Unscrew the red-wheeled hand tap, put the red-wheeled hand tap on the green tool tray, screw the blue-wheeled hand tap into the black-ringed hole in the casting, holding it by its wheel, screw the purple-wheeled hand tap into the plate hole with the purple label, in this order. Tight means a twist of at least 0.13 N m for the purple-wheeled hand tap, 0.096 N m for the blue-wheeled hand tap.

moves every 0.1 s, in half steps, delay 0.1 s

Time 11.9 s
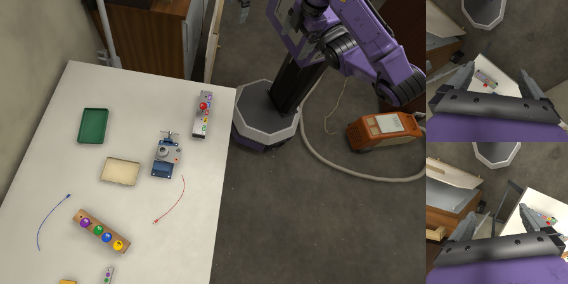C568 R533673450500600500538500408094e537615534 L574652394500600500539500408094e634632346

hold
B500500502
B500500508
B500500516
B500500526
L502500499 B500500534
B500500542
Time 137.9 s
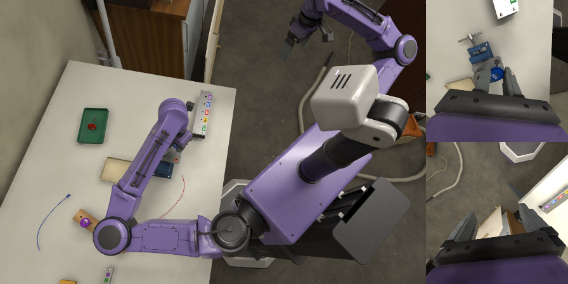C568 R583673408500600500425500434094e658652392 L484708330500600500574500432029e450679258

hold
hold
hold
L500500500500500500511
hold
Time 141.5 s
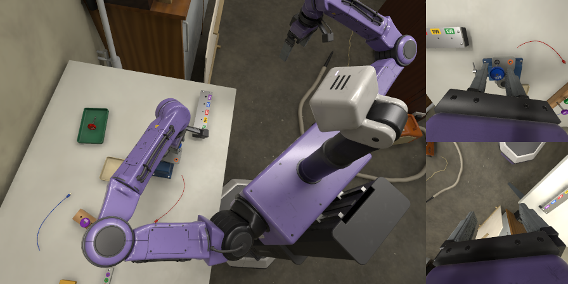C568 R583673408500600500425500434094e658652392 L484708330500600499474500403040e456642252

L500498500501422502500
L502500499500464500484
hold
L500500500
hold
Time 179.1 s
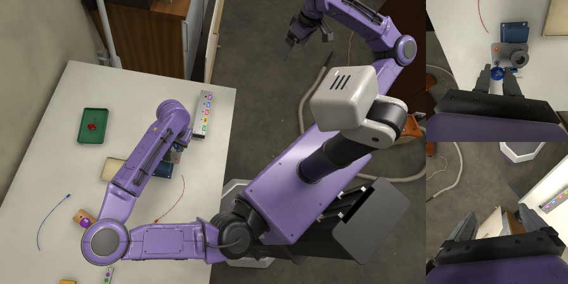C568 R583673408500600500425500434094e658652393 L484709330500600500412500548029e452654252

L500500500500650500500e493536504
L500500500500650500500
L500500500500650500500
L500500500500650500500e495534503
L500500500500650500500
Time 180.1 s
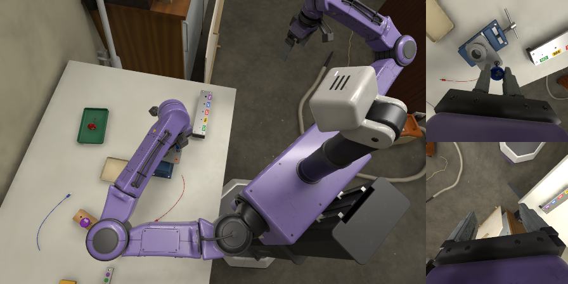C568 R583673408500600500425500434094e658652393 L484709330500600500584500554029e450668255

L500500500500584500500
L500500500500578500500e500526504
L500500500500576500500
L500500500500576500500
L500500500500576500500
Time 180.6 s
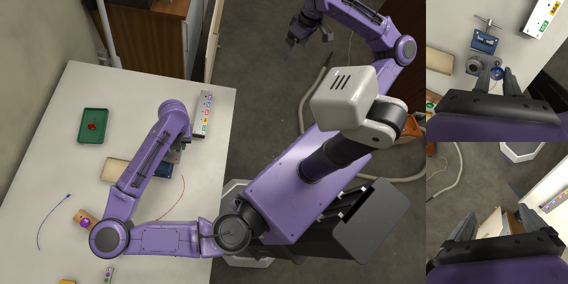C568 R583673408500600500425500434094e658652393 L484709330500600500600500498029e449673256

L500500500500576500500
L500500500500576500500
L500500500500576500500e502524508
L500500500500576500500
L499500498498572501500
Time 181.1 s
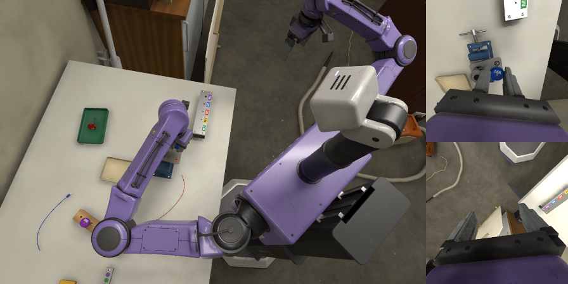C568 R583673408500600500425500434094e658652393 L484709330500600501585500448029e450676256

L499502498498552501500
L500502500500530500500
hold
hold
hold
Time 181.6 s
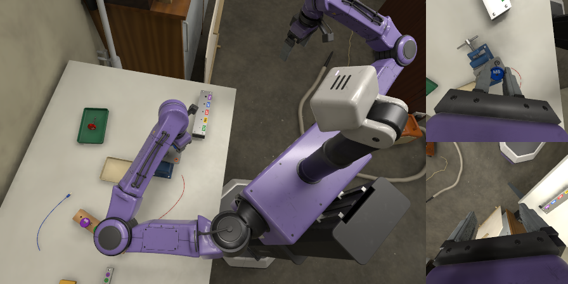C568 R583673408500600500425500434094e658652393 L484709330500600500567500426029e450679257

hold
L500500500500500500515
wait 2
L500500500
L500490500
L499472498
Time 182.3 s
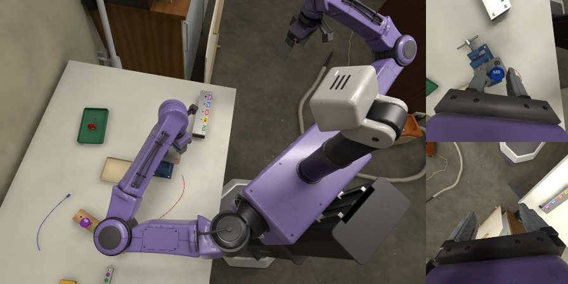C568 R583673408500600500425500434094e658652393 L484709330500600500567500426044e450679257

L490450492500496500508
L476436479500492500500
L450442455500482500500e501466446
L420460426500468500500
L395482404499450498500
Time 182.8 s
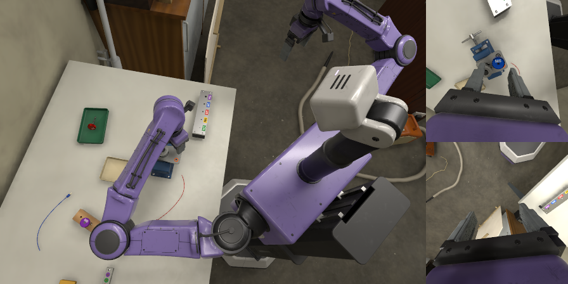C568 R583673408500600500425500434094e658652393 L481700327500600501570501428052e449673254

L378494391500434500500
L373498387498416501500
L372500385498402501500
L372500385498392501500
L369500384498388501500
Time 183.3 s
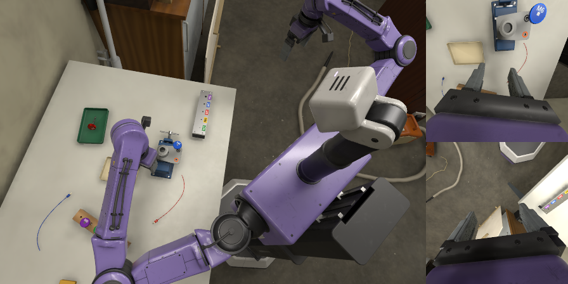C568 R583673408500600500425500434094e658652393 L457698307500600501594500467052e455670227

L369500384498388501500
L369500384500388500500
L372502385500390500500
L372502385498396501500e529494467
L384510394498410501500e524492477
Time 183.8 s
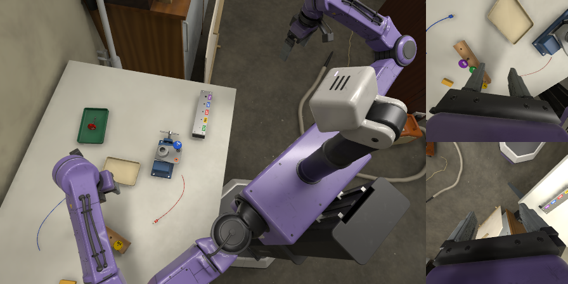C568 R583673408500600500425500434094e658652393 L431698284500600501590499543052e465669211

L401526410498424501500
L430548437498442501500
L457568463498458501500
L478570483498474501500
L491556493
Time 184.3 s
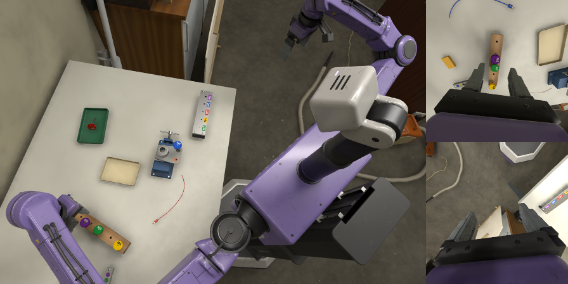C568 R583673408500600500425500434094e658652393 L413704267501600501557499582052e468668207

L497532499
L500514500
hold
hold
hold
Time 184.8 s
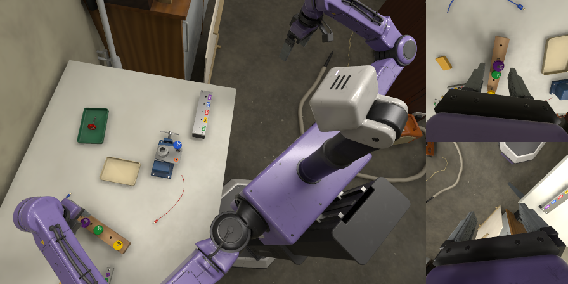C568 R583673408500600500425500434094e658652393 L412711267500600500552500585052e469668207

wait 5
L505516501
L509532504
L509548504
L505554501
L503548501
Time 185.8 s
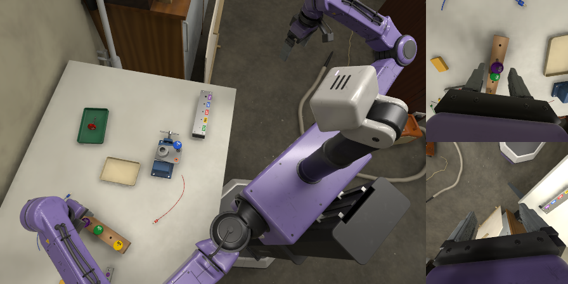C568 R583673408500600500425500434094e658652393 L413716267500600500553500585052e469669206

L500534500
L500518500
hold
hold
hold
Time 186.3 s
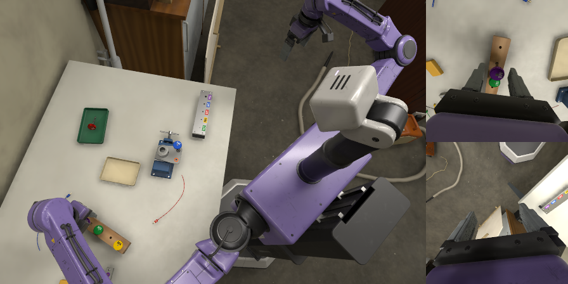C568 R583673408500600500425500434094e658652393 L413722267500600500553500585052e470669206

L500500500501500502471
hold
hold
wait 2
L501500502499500498492
hold
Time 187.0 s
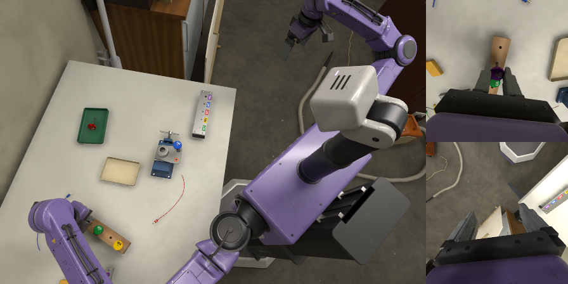C568 R583673408500600500425500434094e658652393 L413722267500600500553500585029e470669205

hold
L500500500500500500500
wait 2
L500486500
L500468500
L500440500
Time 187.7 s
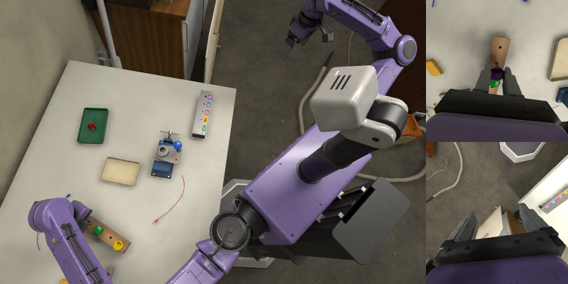C568 R583673408500600500425500434094e658652393 L413722267500600500553500585028e470669206

L500418500
L500386500500496500500
L501364502500492500500
L506362506500486500500
L512376516500480500500
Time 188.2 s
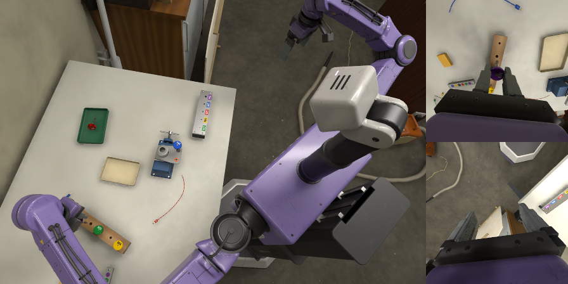C568 R583673408500600500425500434094e658652393 L413704267500600500551500586028e469668207

L532412544500472500500
L554446573497466499500
L576474602497458499500
L589490620499452498500
L596496629500444500500
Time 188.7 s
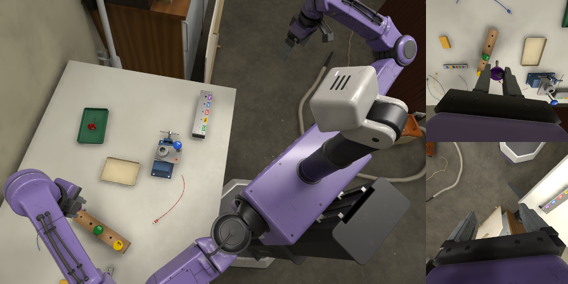C568 R583673408500600500425500434094e658652393 L420686277500600500533500594028e463668214

L600500631502438499500
L602500630502430499500
L602500630502422499500
L600500631502416499500
L600498631500412500500
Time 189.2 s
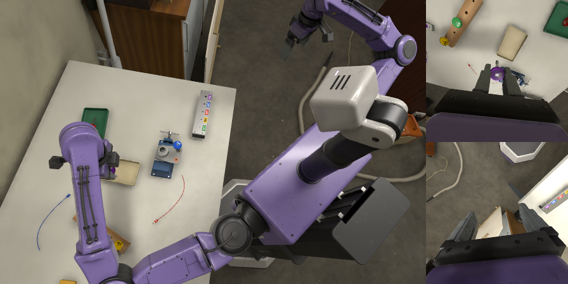C568 R583673408500600500425500434094e658652393 L440686303500600500490500599028e455666228

L601498633502410499500e476468614
L601498633502408499500e484464623
L600500631502406499500e494460624
L598500632502406499500e505454627
L600502631503406501500e516452625
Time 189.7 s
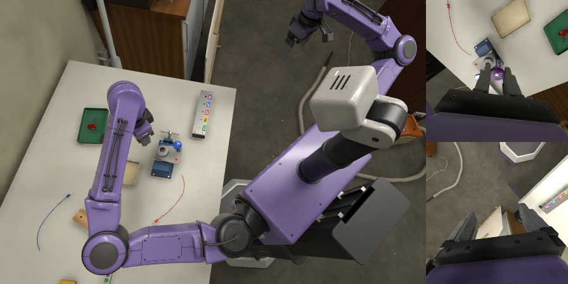C568 R583673408500600500425500434094e658652393 L460686329500600499433500575028e451659252

L599500634503408501500e527450630
L601500633503412501500e540452632
L599500634502418499500e553452629
L598500632503424501500e564460629
L598500632503430501500e577464627
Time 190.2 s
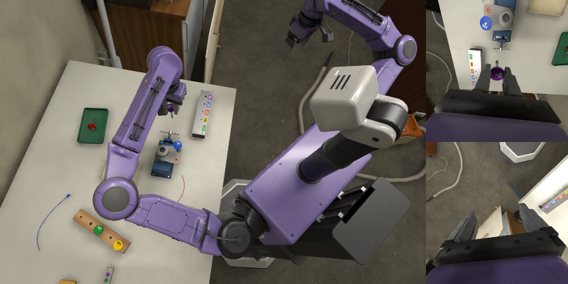C568 R583673408500600500425500434094e658652393 L481686356500600499402500521028e457649278

L598500632503438501500e589472624
L598502632504444500500e600480620
L591506623504452500500e603490609
L582516608504458500500e597502594
L557546578503466501500e566520566
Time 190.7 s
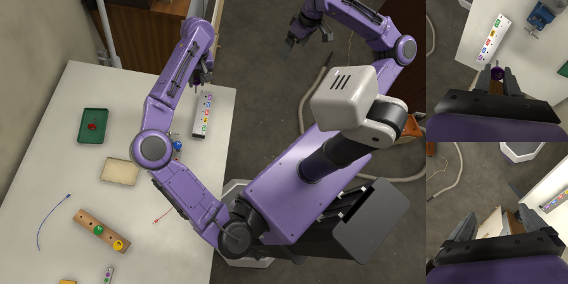C568 R583673408500600500425500434094e658652393 L501686382500600499402500478028e475643304

L536576549503474501500e533534541
L514592524503482501500e504538519
L504590511502488499500e491540508
L499566503
L498542501502496499500
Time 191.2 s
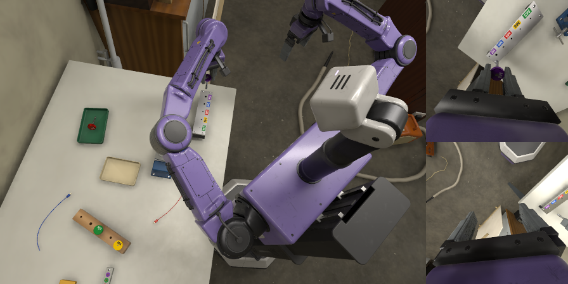C568 R583673408500600500425500434094e658652393 L509700393499600499408499461028e483648313

L500520500
hold
hold
hold
hold
hold
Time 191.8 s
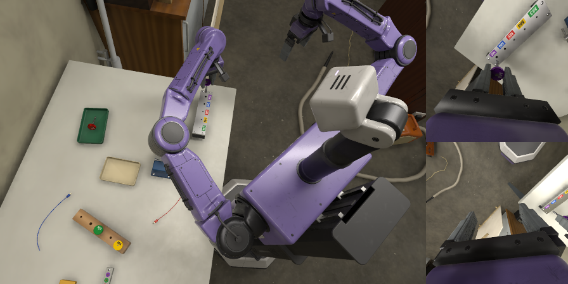C568 R583673408500600500425500434094e658652393 L509705393500600500409500459028e482651313

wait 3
L500514500
L500528500
L500540500
L500540500
L500532500
L500522500
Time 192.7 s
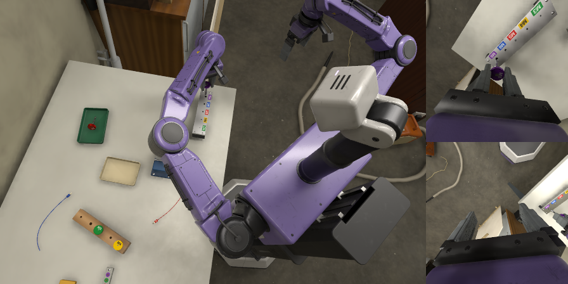C568 R583673408500600500425500434094e658652393 L509710393500600500409500459028e482653314

L500514500
L500510500
L502508499
hold
L500504500
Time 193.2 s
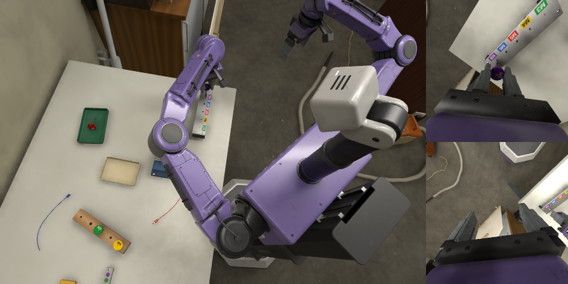C568 R583673408500600500425500434094e658652393 L509713393500600500409500459028e481654314

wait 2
L500504500500548500500e494522501
L500504500500594500500
L500504500500634500500e489548504
L500504500500648500500
L500504500500652500500e492548502
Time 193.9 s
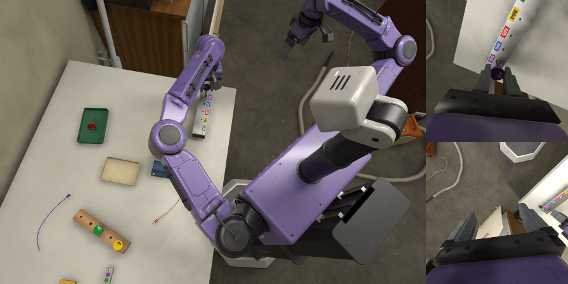C568 R583673408500600500425500434094e658652393 L509713393500600500400500497028e480658314

L500504500500654500500e496546505
L500504500500654500500e498548504
L500504500500654500500e499550505
L500504500500654500500
L500504500500652500500e503544505
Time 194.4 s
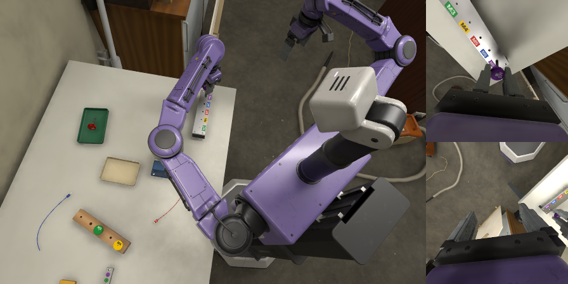C568 R583673408500600500425500434094e658652393 L509713393500600500449500586028e479667315

L500504500500652500500e506548503
L500504500500652500500
L500504500500654500500e509546504
L500504500500654500500
L500504500500654500500e515548505
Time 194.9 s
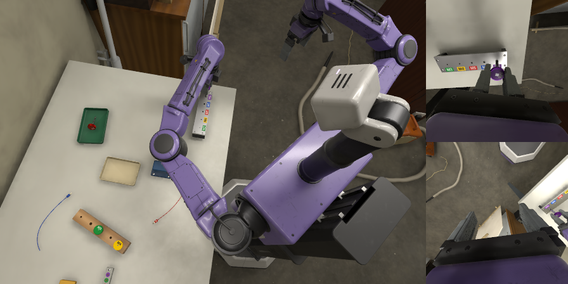C568 R583673408500600500425500434094e658652393 L509714393500600500550500586028e480675315

L500504500500652500500
L500504500500652500500
L500504500500652500500e505516501
L498504501500654500500
L498502501500646500500
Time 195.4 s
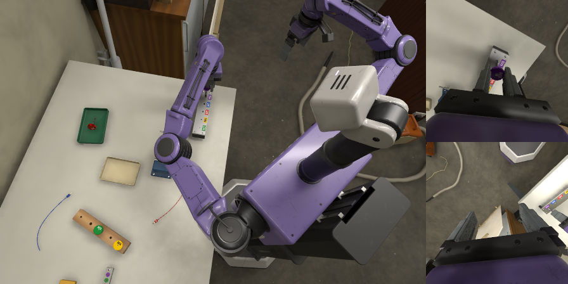C568 R583673408500600500425500434094e658652393 L509714393500600500600500498028e483682316

L498500501500606500500
L500496500500560500500
L500494500
hold
hold
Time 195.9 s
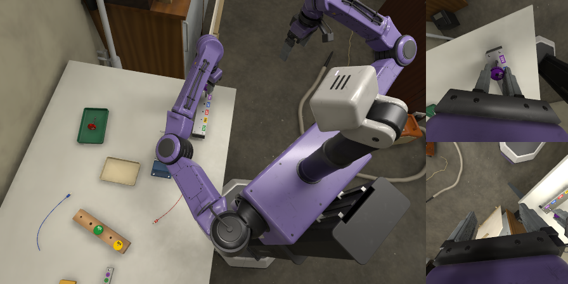C568 R583673408500600500425500434094e658652393 L509714393500600500576500436028e484684316

hold
L500494500500500500511
hold
hold
hold
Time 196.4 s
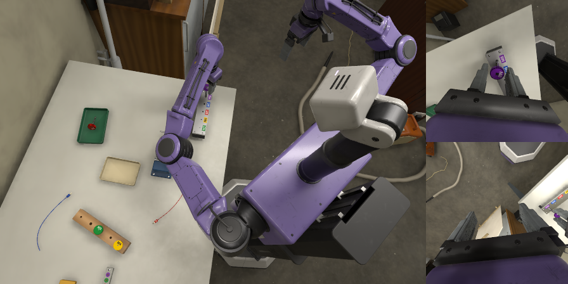C568 R583673408500600500425500434094e658652393 L509713393500600500576500435039e484683317

L499502498500474500500
L499502498500430500500e492486498
L499500498500388500500
L500500500500364500500e486466496
L500500500500354500500
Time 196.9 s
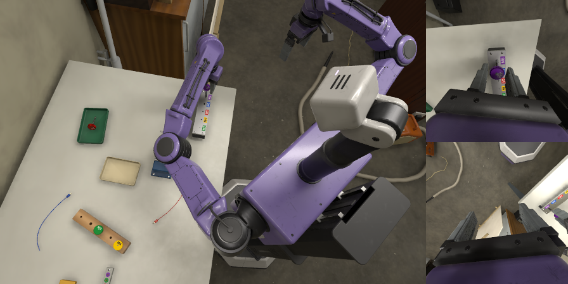C568 R583673408500600500425500434094e658652393 L509713393500600500595500469039e482681316

L500500500500352500500e489464497
L498500501500352500500
L497500499500352500500e491462496
L499500498500352500500
L500500500500352500500e496462498
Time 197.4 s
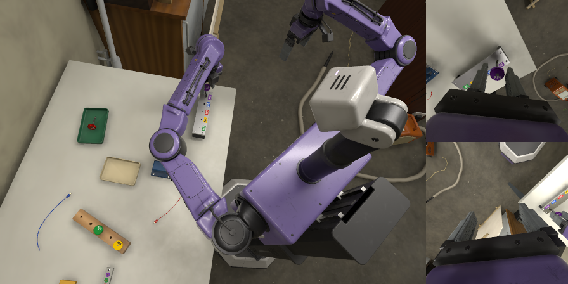C568 R583673408500600500425500434094e658652393 L509713393500600500575500566039e480673315

L500500500500352500500
L500500500500352500500e500460496
L500500500500352500500
L500500500500352500500e503464498
L500498500502352499500
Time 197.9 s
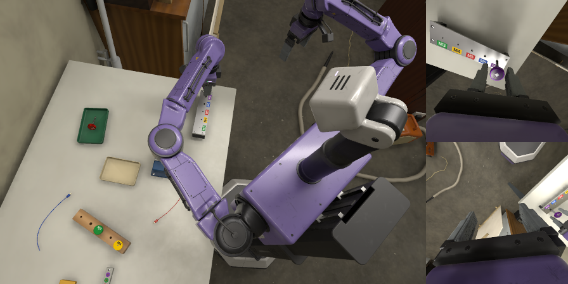C568 R583673408500600500425500434094e658652393 L509713393500600500481500598039e479665314

L500500500502352499500e502464496
L499500498500352500500
L499500498499350498500e511458498
L500498500500350500500
L500500500500352500500e514460496
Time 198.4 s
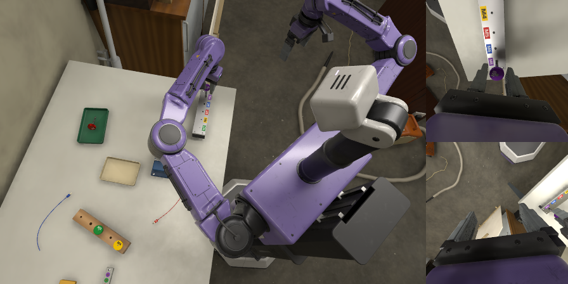C568 R583673408500600500425500434094e658652393 L509713393500600500405500533039e480656314

L500498500500352500500
L500500500500352500500e519462496
L498498501500352500500
L500500500500352500500e522462499
L500500500500352500500
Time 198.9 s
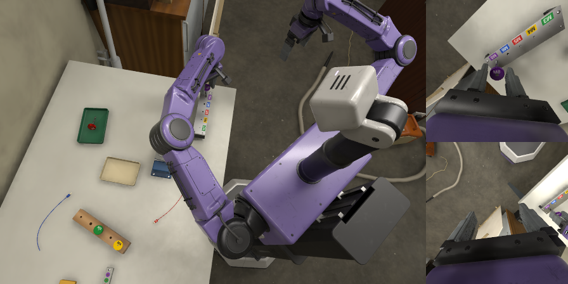C568 R583673408500600500425500434094e658652393 L509714393500600500424500435039e484647313

L499500498500352500500e524464498
L499500498500352500500
L499500498500352500500e531466498
L500500500501376502500
L500500500501422502500
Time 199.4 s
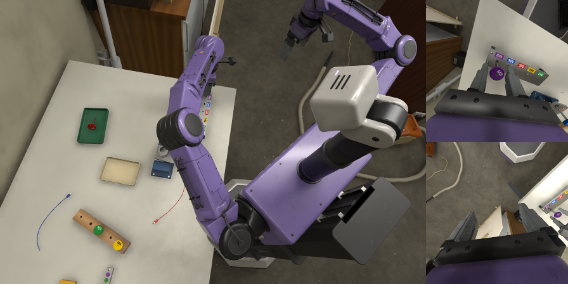C568 R583673408500600500425500434094e658652393 L509714393500600500518500402039e490640313

L500498500500464500483
hold
hold
hold
L500500500500526500500
L500500500500570500492e478518499
